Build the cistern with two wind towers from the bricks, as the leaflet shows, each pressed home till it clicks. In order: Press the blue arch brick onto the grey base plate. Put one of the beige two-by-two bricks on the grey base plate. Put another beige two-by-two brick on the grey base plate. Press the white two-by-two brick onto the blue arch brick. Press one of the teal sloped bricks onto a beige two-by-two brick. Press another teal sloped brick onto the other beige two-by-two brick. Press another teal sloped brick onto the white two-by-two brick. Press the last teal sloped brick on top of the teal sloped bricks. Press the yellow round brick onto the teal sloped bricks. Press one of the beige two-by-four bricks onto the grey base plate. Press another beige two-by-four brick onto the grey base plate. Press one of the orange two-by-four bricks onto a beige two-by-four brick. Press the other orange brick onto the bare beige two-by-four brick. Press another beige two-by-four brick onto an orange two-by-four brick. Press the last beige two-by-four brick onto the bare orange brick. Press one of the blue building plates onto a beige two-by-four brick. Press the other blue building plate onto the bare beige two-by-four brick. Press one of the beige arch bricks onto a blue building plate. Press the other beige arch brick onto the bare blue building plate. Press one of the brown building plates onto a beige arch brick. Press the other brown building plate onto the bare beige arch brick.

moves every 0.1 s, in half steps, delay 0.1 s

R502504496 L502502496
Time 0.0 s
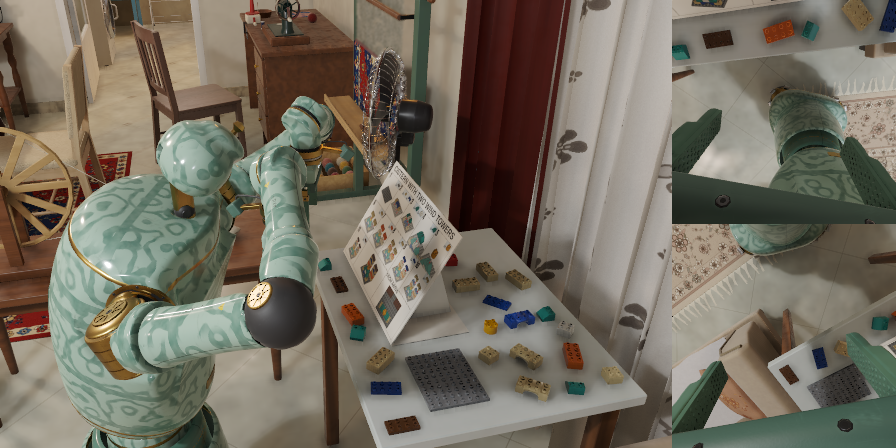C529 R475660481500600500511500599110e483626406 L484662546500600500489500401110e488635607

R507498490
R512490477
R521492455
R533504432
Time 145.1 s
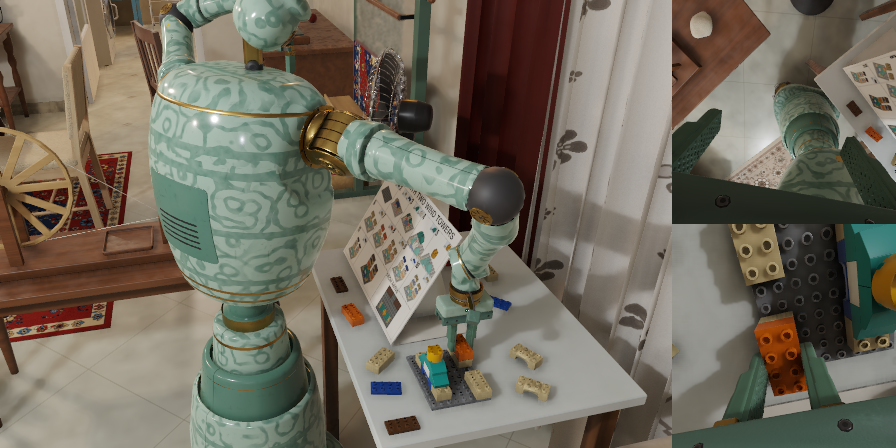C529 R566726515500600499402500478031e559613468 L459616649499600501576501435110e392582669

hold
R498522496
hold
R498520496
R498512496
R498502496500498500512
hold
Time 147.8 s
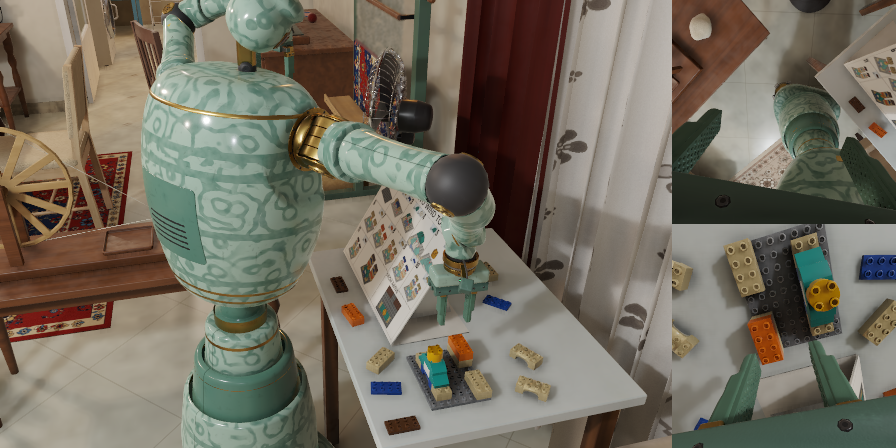C529 R557703508500600499401499483046e539601453 L458616648499600501572502431110e392582671

B475524464
B480519472
B488510485
hold
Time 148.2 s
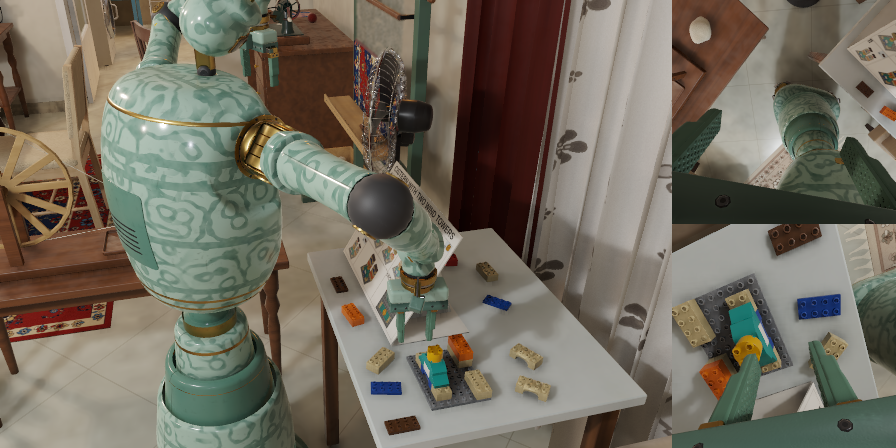C529 R537702494501600500400501493046e516602444 L451615643500600502565501424110e391582675

hold
hold
hold
hold
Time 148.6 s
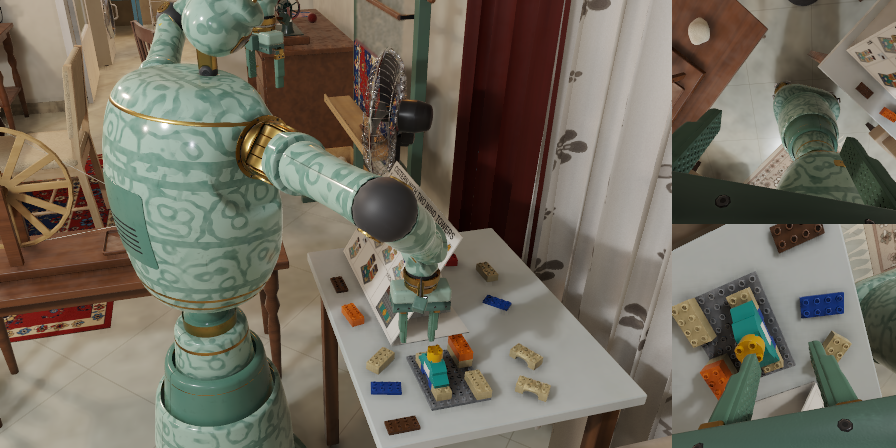C529 R539703495500600499400500493046e516604444 L454616645499600501565501424110e393582675

hold
hold
hold
hold
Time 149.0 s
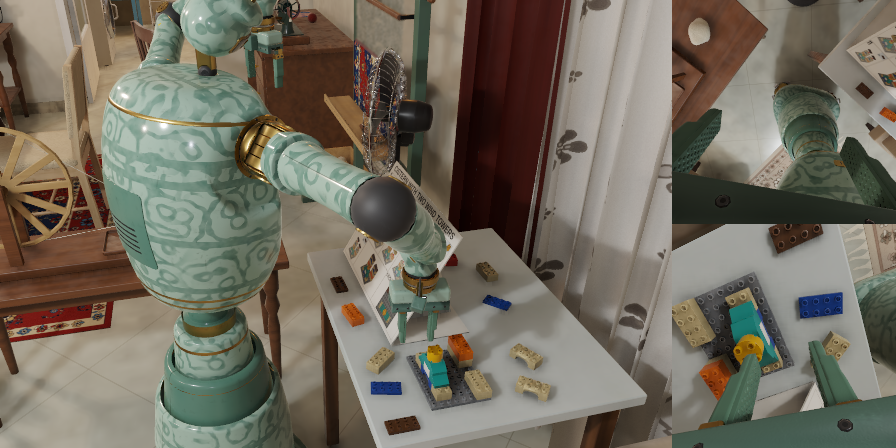C529 R539703495500600499400500493046e516603444 L454617645499600501565501424110e392582675

R498498500500498500500
R499494506500490500500
R496488513500478500500
R487492522500458500500
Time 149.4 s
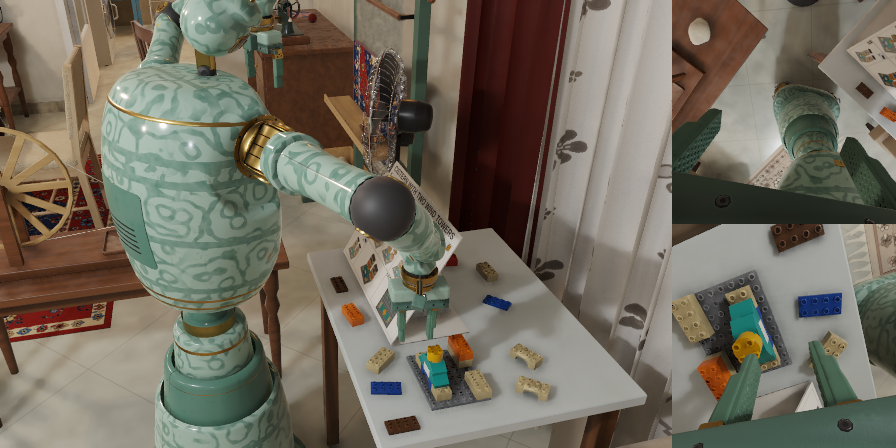C529 R538702496500600499401500488046e516603444 L454616645499600501565501424110e392582675

R483502533500440500500
R484508539500430502500
R484512543500428502500
R484514543502428500500
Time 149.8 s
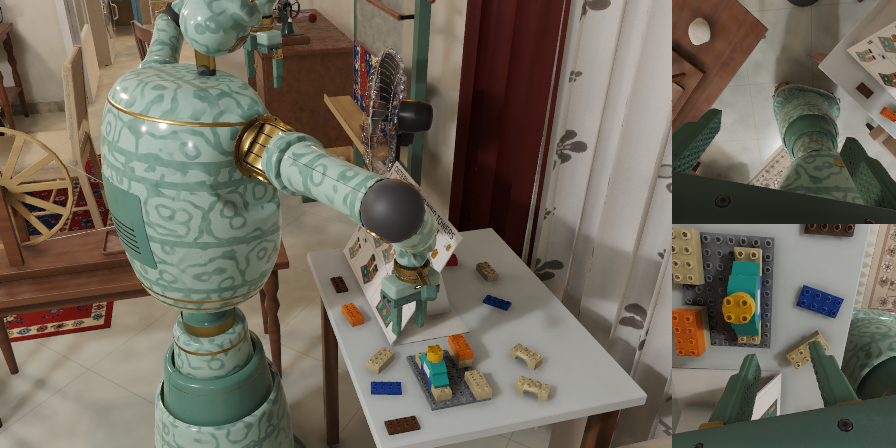C529 R535703503500600499417499445046e520605446 L453616645499600501565501424110e392582675

R484512541502426500500
R486512541500426500500
R486514544500428502500
R484514545500428502500
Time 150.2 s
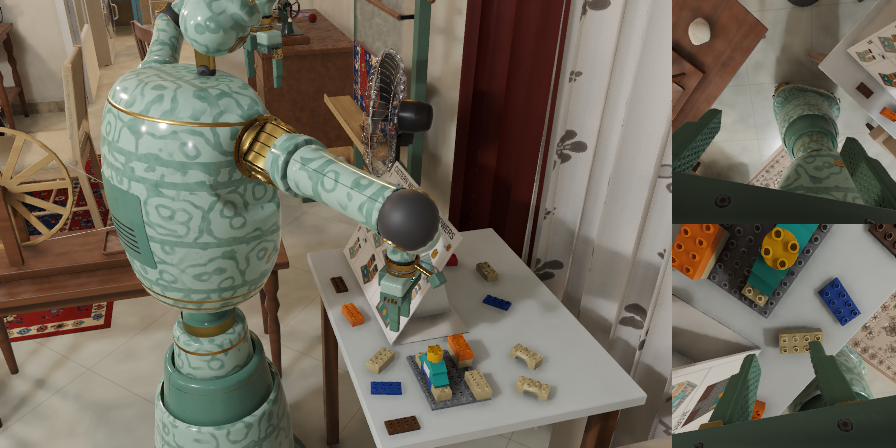C529 R532706513500600499459500409046e526612451 L453616645499600501565501424110e392582675

R484512545500426500500
R480512545502426500500
R478512546502426500500
R476512544500428500500
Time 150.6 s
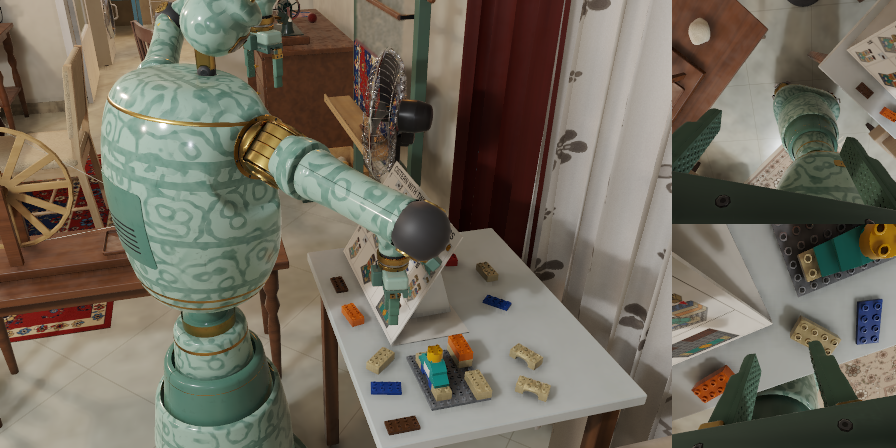C529 R528709523500600500514500401046e532620458 L453616645499600501565501424110e392582675

R474512544500428500500e527532543
R472514543500428500500
R470512541500426500500
R467512539500426502500
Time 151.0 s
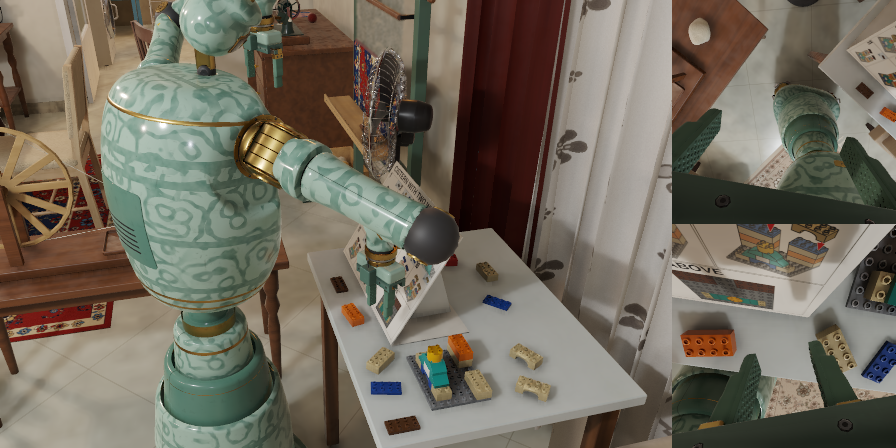C529 R522712532500600499564499423046e537628467 L453616645499600501565501424110e392582675

R465512540500428502500
R467514537502428500500
R469512537502426500500
R469512537500426502500
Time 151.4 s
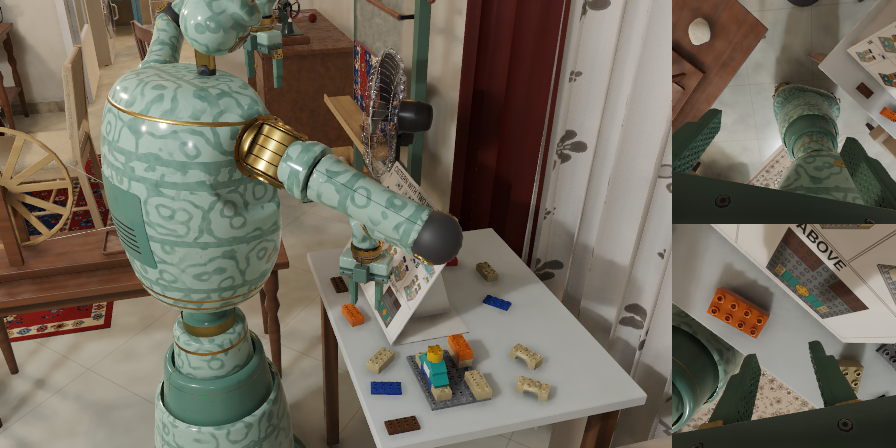C529 R515715541500600500595500469046e541635477 L453616645499600501565501424110e392582675

R471514537500428502500e519514560
R475516536500430500500
R477518534500434500500
R481520525500452500500
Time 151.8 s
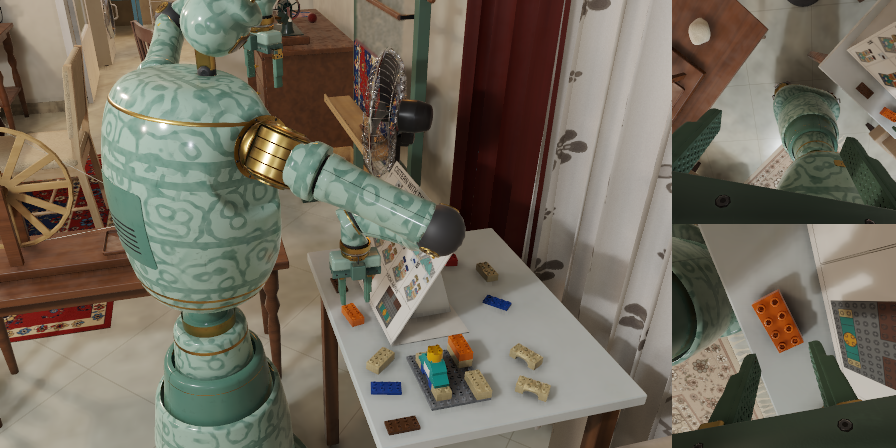C529 R509719549500600500597500523046e545638490 L454616645499600501565501424110e392582675

R490518514502472500500
R497512505
R498504500500498500500
hold
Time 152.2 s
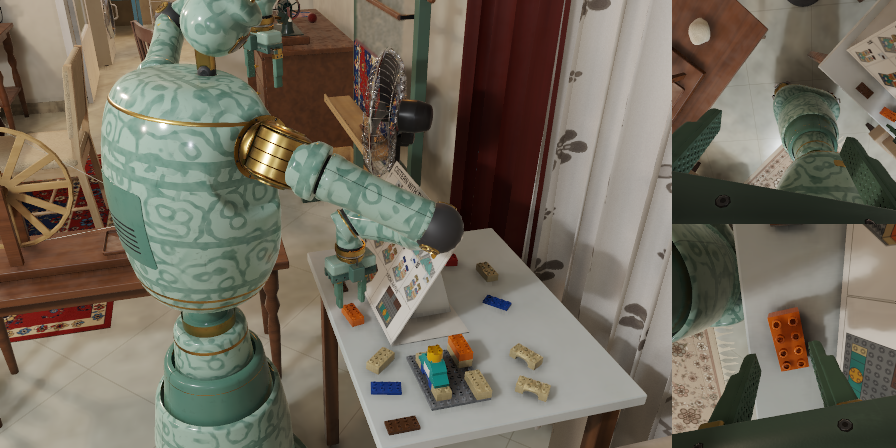C529 R507722551500600500591500541046e545641496 L453616645499600501565501424110e392582675

hold
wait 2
R502498500
R502496500
hold
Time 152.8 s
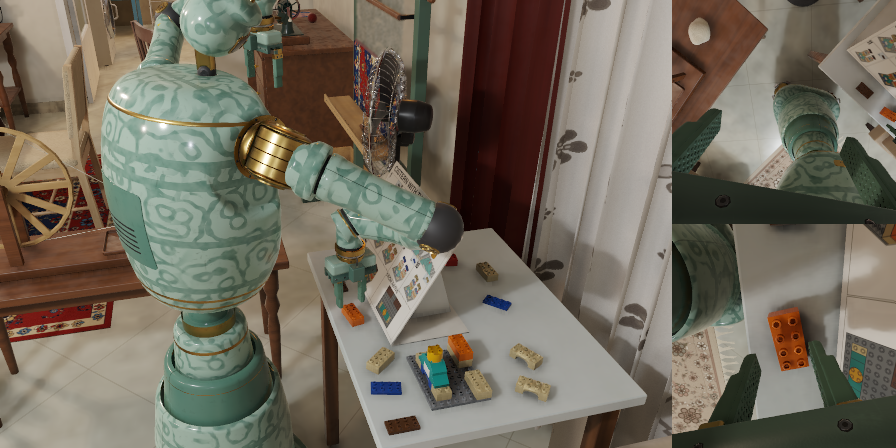C529 R507722551500600500591500541046e545641496 L453616645499600501565501424110e392582675

R500498500
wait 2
R504510499
R506522501
R506532501500502500500
